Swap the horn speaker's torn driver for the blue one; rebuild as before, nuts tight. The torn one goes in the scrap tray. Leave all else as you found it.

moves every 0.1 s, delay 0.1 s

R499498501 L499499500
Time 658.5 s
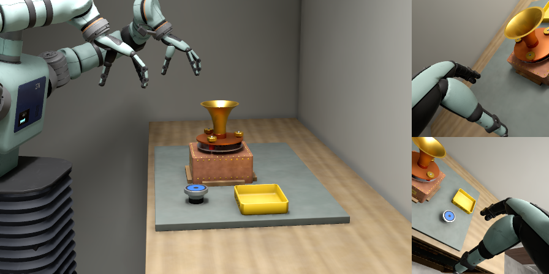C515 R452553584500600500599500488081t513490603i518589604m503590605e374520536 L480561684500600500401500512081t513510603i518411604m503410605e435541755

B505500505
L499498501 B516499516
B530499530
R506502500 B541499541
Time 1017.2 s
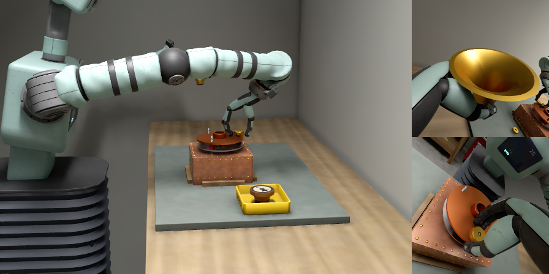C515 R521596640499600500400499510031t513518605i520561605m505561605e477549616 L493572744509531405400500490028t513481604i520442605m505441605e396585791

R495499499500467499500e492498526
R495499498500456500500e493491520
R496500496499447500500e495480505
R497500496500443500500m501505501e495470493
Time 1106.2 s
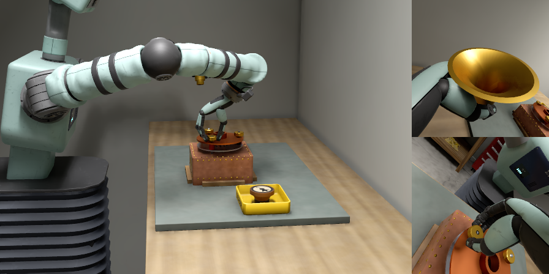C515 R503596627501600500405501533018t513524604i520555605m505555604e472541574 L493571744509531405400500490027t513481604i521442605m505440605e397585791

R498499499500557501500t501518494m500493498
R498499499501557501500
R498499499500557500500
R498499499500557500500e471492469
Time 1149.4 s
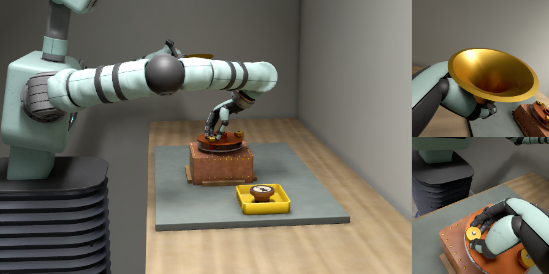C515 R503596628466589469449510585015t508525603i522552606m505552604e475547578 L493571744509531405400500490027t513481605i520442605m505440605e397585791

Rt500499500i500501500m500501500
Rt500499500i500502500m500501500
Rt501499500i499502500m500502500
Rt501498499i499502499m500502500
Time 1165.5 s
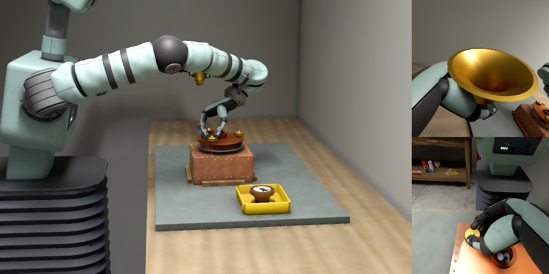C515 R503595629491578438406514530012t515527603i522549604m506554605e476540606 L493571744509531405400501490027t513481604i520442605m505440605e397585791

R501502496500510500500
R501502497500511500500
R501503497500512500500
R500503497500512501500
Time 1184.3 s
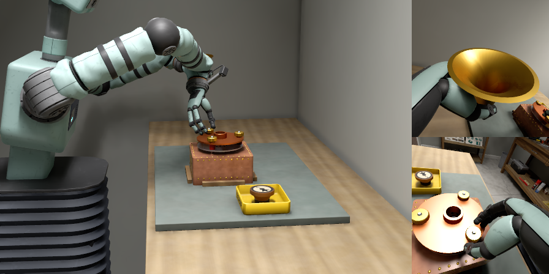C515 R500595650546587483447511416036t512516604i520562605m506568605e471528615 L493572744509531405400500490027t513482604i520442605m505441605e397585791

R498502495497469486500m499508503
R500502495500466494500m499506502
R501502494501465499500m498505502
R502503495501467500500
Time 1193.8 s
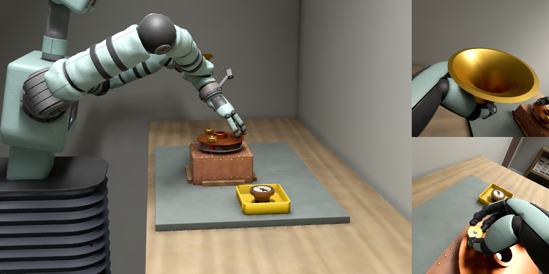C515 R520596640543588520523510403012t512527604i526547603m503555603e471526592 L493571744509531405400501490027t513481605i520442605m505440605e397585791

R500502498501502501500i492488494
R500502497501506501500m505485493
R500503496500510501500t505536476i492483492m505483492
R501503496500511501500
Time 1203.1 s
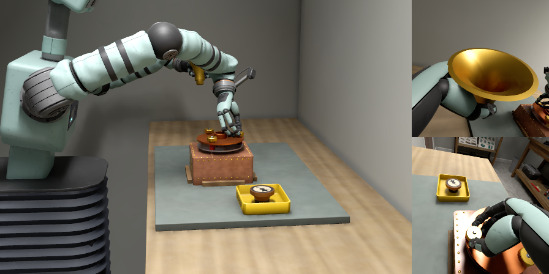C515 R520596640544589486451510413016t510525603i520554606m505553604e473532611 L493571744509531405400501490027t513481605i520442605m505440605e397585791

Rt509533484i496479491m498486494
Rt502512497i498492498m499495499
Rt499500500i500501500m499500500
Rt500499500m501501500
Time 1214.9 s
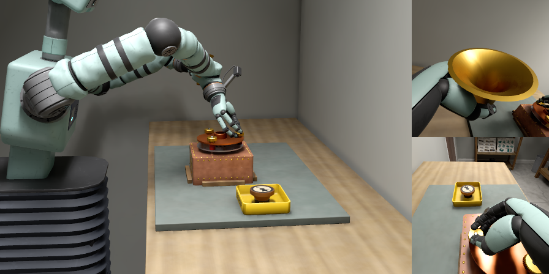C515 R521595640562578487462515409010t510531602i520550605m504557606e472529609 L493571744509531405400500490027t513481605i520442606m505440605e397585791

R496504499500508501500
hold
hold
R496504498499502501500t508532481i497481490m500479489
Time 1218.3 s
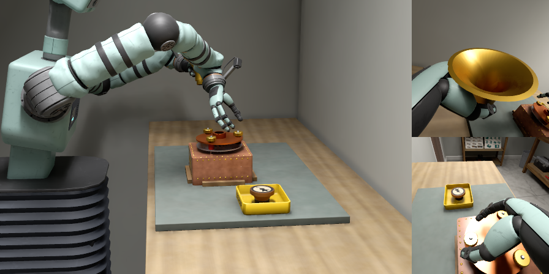C515 R517588640560579485456516412062t513508604i520571605m516594602e470525609 L493571743509531405400501491027t513481605i520442606m505440605e397585791

Rm491479503
Rm494485501
R499498499
hold
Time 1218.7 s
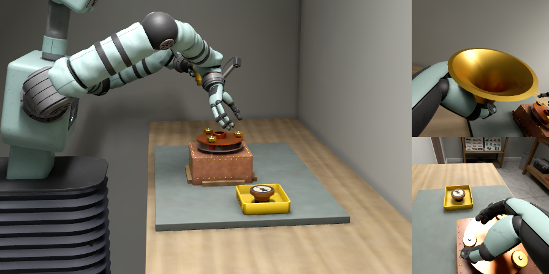C515 R518589641560579484456515412051t513508604i520571605m506572605e470525610 L493572744509531405400500490027t513481605i520442606m505440605e397585791

R495496495502495506500t500494500i500506500m500505500
R491493490503486518500t500488500i500512500m500512500
R488490485503479527500t500483499i500514500m500516500
R485489483503476532500t500486498i500511499m500513500
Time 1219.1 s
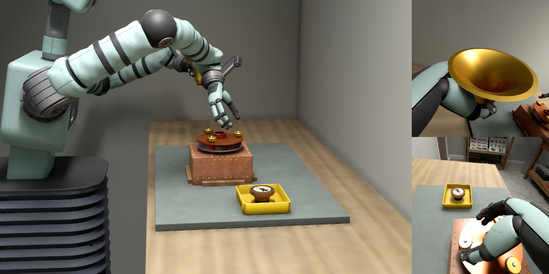C515 R515587639546589493467510406066t512500605i520579606m506579605e469522603 L493572744509531405400500490027t513481605i520442606m505440605e397585791

R483489482500474532500t500492499i500507499m500508500
R480489482497472528500
R475488480496468519500e487485477
R469486475497463508500e479482460
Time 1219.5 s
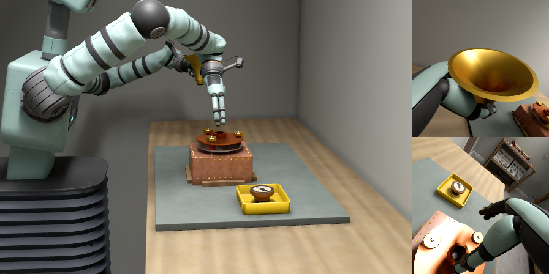C515 R506583631504600501505501400081t512489603i520589604m506589605e464515593 L493572744509531405400500490027t513481605i520442606m505440605e397585791

R464484472499459502500e471483448
R462484471500458500500
R465485473500460500500
R468487476500463501500
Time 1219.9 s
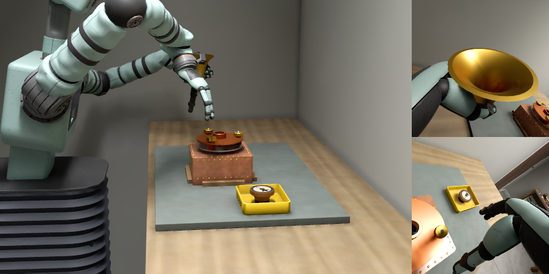C515 R491577619501600501563500422081t512489603i520589604m506590605e449509568 L493571744509531405400501490027t513481605i520442606m505440605e397585791

R473489480499469501500
R479491484499477500500
R487493489500485500500
R494496495
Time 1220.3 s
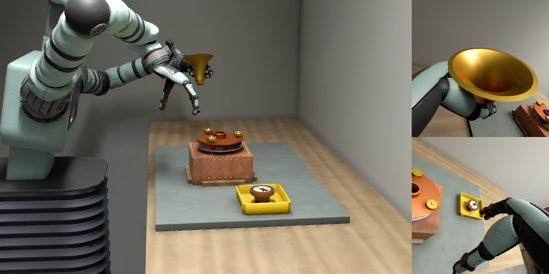C515 R480573611501600500590499456081t512489603i520589604m506590605e436514551 L493571744509531405400500490027t513481605i520442606m505440605e397586791

hold
hold
hold
R499499499500500500500 L499498498
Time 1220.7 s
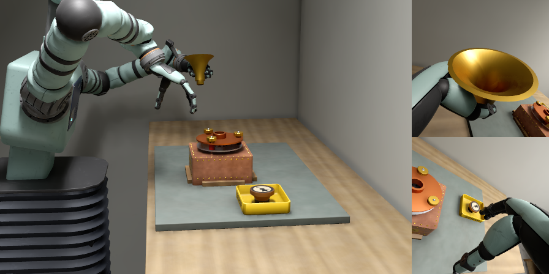C515 R480573611500600500591500458081t512489603i520589604m506590605e436514550 L493572744509531405400500490027t513481605i520442606m505440605e397585791

L501499493501500500500
L505500484502501500500e513505497
L510501473503502500500t502487497i500505499m500508497e523508494
L514502462504503501500e530506492
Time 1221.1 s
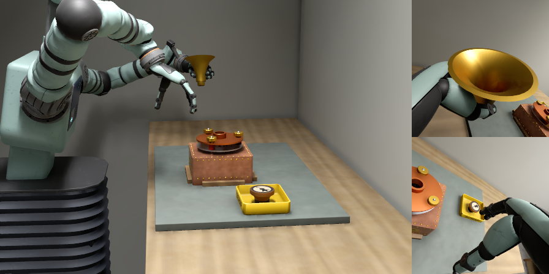C515 R480573611500600500591500458081t512489603i520589604m506590605e436514550 L495572739508533406400500492027t513481605i520442606m505440605e402587790

L516501451506503501500e537502490
L516498441507503501500e543497488
L515495435507502500500e546490486
L512491432508500500500e547483483
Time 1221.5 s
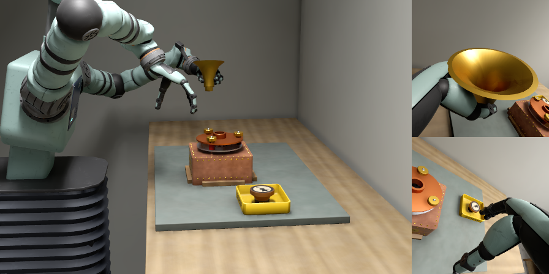C515 R480573611500600500591500458081t512489603i520589604m506590605e436514550 L503573717503541409400499497027t514481605i520442606m506440605e420586785

L507488433508499501500e546476481
L503487438507498501500e542470481
L500487444507498500500e538467480
L497486452506498500500e532465479
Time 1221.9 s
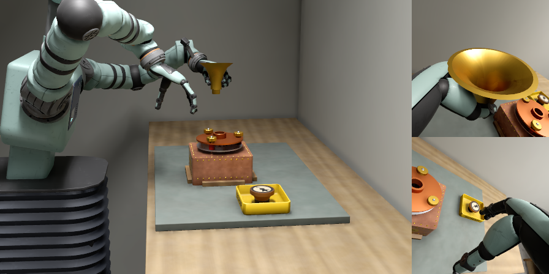C515 R480573611500600500591500458081t512489603i520589604m506590605e436514550 L507570689503551414400498495027t514481605i520442606m506440605e439573777

L496487460505497500500e526465479
L495488467505497500500e520469482
L495490475504498500500e515474484
L496492483502499501500e509480489
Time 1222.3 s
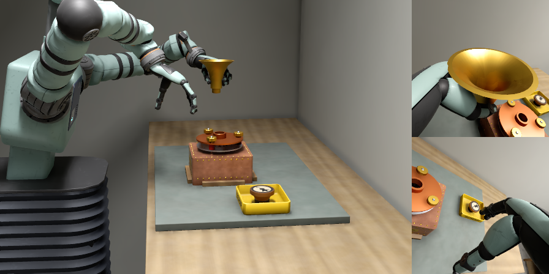C515 R480573611500600500591500458081t512489603i520589604m506590605e436514550 L506565672506558419400498491027t514481605i520442606m506440605e448559769

L497495491e505488493
L498496497501500500500
hold
hold
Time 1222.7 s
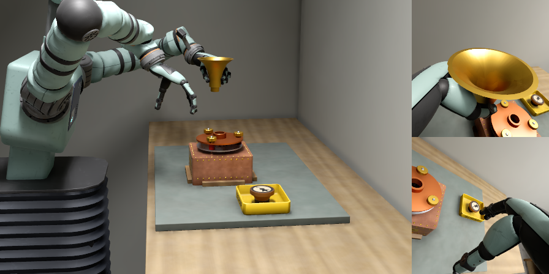C515 R480573611500600500591500458081t512489603i520589604m506590605e436514550 L505564669506560420400497491027t514481605i520442606m506440605e449556767

Lt500487497m499507498
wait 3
L498499501
hold
hold
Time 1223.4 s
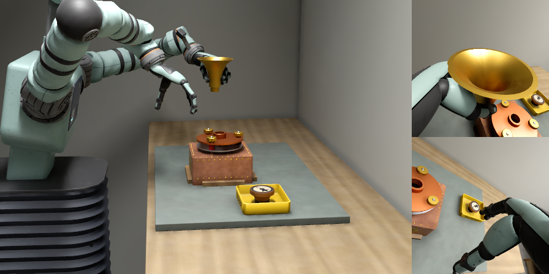C515 R480573611500600500591500458081t512489603i520589604m506590605e436514550 L505564669506559420400497491027t513481605i520442606m505440605e449556768

L499504492
L500510484
L500511482
L499509485
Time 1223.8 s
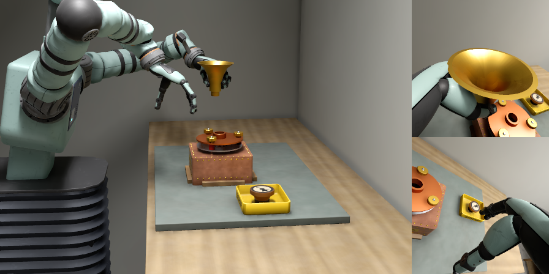C515 R480573611500600500591500458081t512489603i520589604m506590605e436514550 L506568663506560420400497491027t513481605i520442606m505440605e452558764

L499505492
hold
hold
hold
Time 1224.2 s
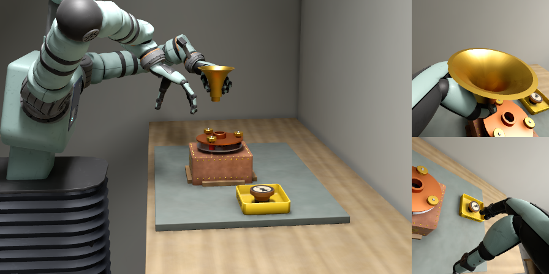C515 R480573611500600500591500458081t512489603i520589604m506590605e436514550 L506570661506560420400497491027t513481605i520442606m505440605e454559762

L499501490502500500500
L501504477506500500500
L502508466509499500500t499487497
L502512459511499500500
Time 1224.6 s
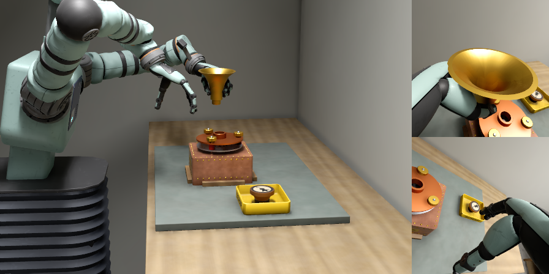C515 R480573611500600500591500458081t512489603i520589604m506590605e436514550 L507573653506566425401498490027t513481605i520442606m505440605e460558753

L501515460511500500500
L500517466510500500500
L500518479507500500500
L499516491504500500500
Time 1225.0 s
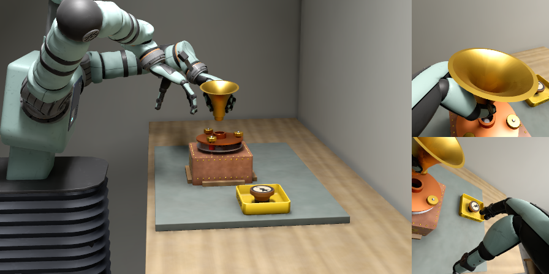C515 R480573610500600500591500458081t512489603i520589604m506590605e436514550 L508581638505576435401498490027t512481605i520442606m505440605e466557737

L499509498
hold
hold
hold
hold
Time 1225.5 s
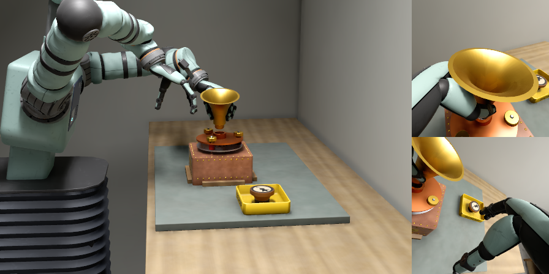C515 R480573610500600500591500458081t512489603i520589604m506590605e436514550 L508584637505577436401498490027t512481605i520442606m505440605e467558736

hold
R499498502 Lt501487497
L499498502
R498498502
hold
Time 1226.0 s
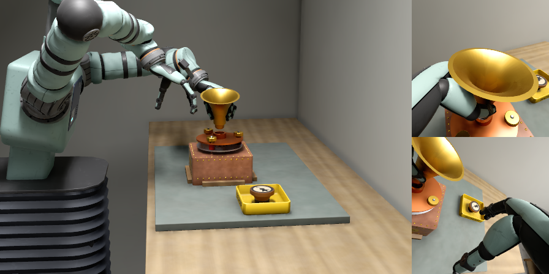C515 R480573611500600500591500458081t512489603i520589604m506590605e436514550 L508584638505577436401498490027t512481605i520442606m505440605e466558736

hold
hold
L499502500500499501500
L498505500
L498505500499499500500
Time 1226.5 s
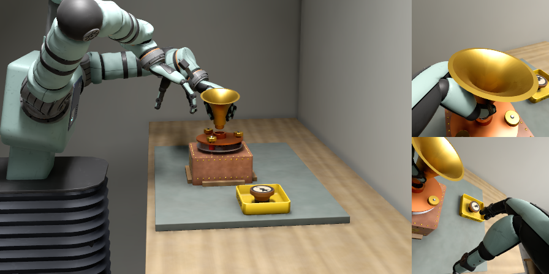C515 R480573611500600500591500458081t512489603i520589604m506590605e436514550 L508585637505577436401497489027t512481605i520442606m505440605e467559735

L499503501
L499502501500500500500t502487497
hold
L498500499
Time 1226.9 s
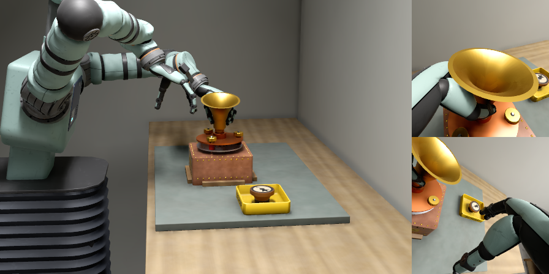C515 R480573611500600500591500458081t512489603i520589604m506590605e436514550 L508587637505577436401497488027t513481605i520442606m505440605e467560735

L499500498
L499500498
L499500499499500500500
L498500502494500500500
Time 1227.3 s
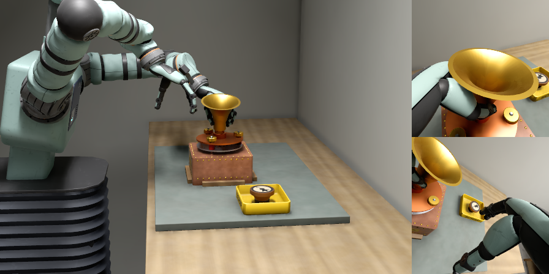C515 R480573611500600500591500458081t512489603i520589604m506590605e436514550 L508588636505577436401497489027t513481605i520441606m505440605e467561735

L498501505489500499500
L498502507488500499500
L498503507488500499500
L498503505490500499500
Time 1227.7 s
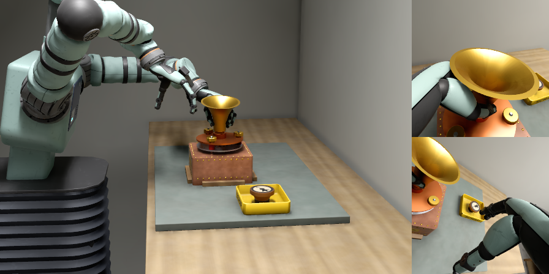C515 R480573611500600500591500458081t512489603i520589604m506590605e436514550 L508589638506566425401497489027t513481605i520441606m505440605e465570741

L498503503493500499500e496513508
L498501502496500500500
hold
hold
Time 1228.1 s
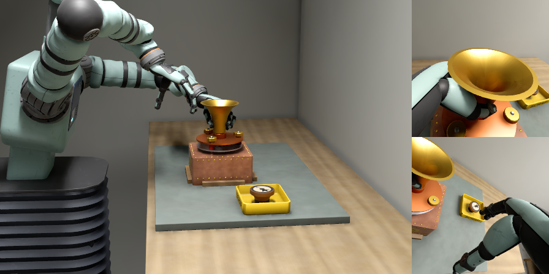C515 R480573611500600500591500458081t512489603i520589604m506590605e436514550 L508590639507559419401496489027t513481605i520441606m505440605e464573743

L499500501
L499501501t501491498m500506499
Lt500497500i500502500m500502500
Lt500501500i500499500m500499500
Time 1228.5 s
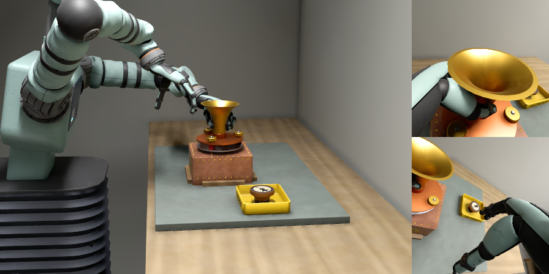C515 R480573611500600500591500458081t512489603i520589604m506590605e436514550 L508591639507559419401496489028t513481605i520441606m505440605e464574743

Lt500501500i500498500m500499500
Lt500501500i500498500m500498500
Lt500502500i500497500m500497500
Lt500505500i500493500m500494500
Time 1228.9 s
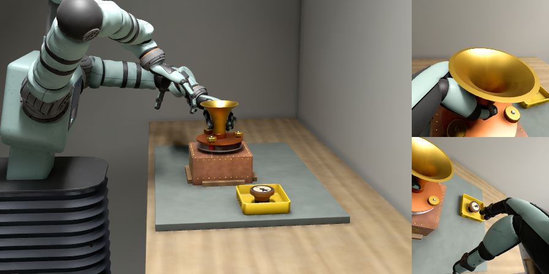C515 R480573611500600500591500458081t512489603i520589604m506590605e436514550 L508591639507559420401496489033t513483605i520439606m505437606e464574743

Lt500509500i500490500m500491500
Lm500494500
hold
hold
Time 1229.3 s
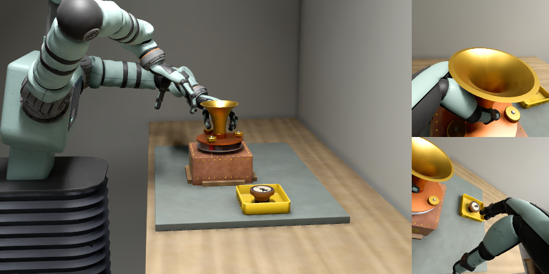C515 R480573611500600500591500458081t512489603i520589604m506590605e436514550 L508591639507559420401496489049t513492605i520429606m505430606e464574743

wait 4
L498499500
hold
hold
L499498501
hold
hold
L498498508
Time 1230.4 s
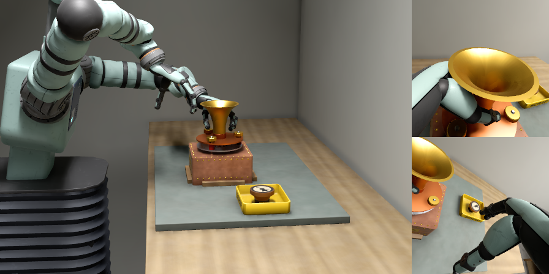C515 R480573611500600500591500458081t512489603i520589604m506590605e436514550 L508591639507559420401496489050t513492605i520429606m505430606e464574743

L497499517
L497499524
L497497529t500503500i500497500m500496500
L496496531t500509500i500492500m500491500
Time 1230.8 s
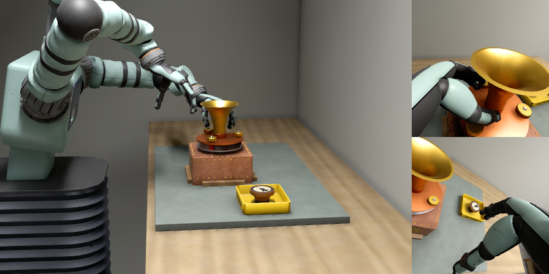C515 R480573611500600500591500458081t512489603i520589604m506590605e436514550 L507591648507559419401496489051t513493605i520429606m505429606e460573752

L496495532t500514500i500487500m500486500e485491528
L496491536t500516498i500487499m500484499e481487531
L496487540i500490498e477484533
L495484544e473481534
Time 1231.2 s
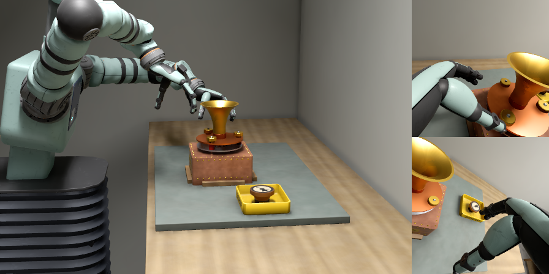C515 R480573611500600500591500458081t512489603i520589604m506590605e436514550 L506588664507559420401497489081t513509604i520414605m505412605e451568766

L495483544m500498500e471480532
L496484539e472482527
L497486532e476484520
L497489523
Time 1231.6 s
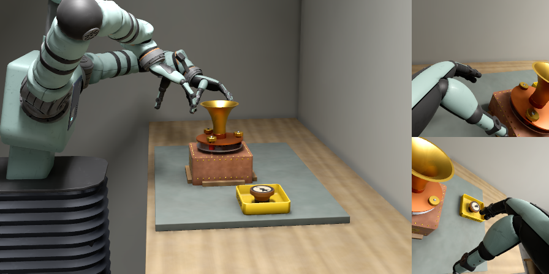C515 R480573611500600500591500458081t512489603i520589604m506590605e436514551 L504581682507559419401497489081t513511603i520411604m505410605e438560778

L497493516
L498496508
L499498502
hold
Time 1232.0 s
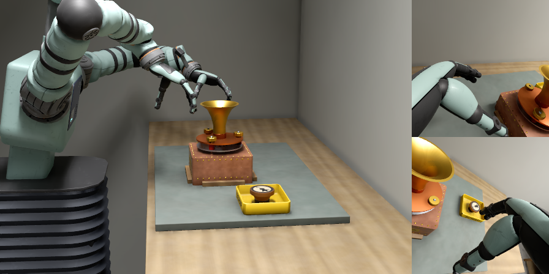C515 R480573611500600500591500458081t512489603i520589604m506590605e436514551 L503580686507559419401496489081t513511603i520411604m505410605e434558780

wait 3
L499498499
L499499498
hold
hold
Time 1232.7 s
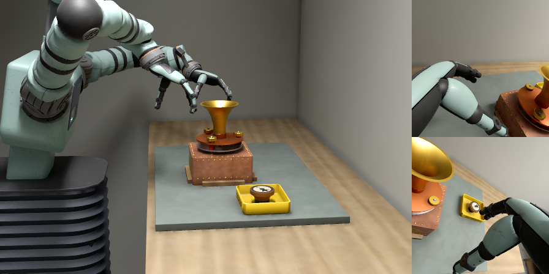C515 R480573611500600500591500458081t512489603i520589604m506590605e436514551 L503580686506559419401496489081t513511603i520411604m505410605e435558780

hold
hold
hold
hold
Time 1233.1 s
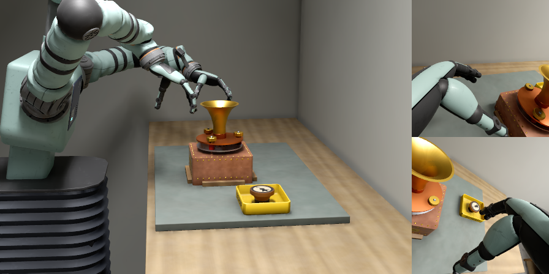C515 R480573611500600500591500458081t512489603i520589604m506590605e436514551 L503580686506559419401496489081t513511603i520411604m505410605e435558780

hold
hold
hold
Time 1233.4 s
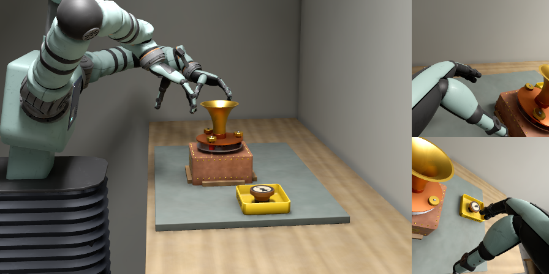C515 R480573611500600500591500458081t512489603i520589604m506590605e436514551 L503580686507559419401496489081t513511603i520411604m505410605e435558780

hold
hold
hold
hold
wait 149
done
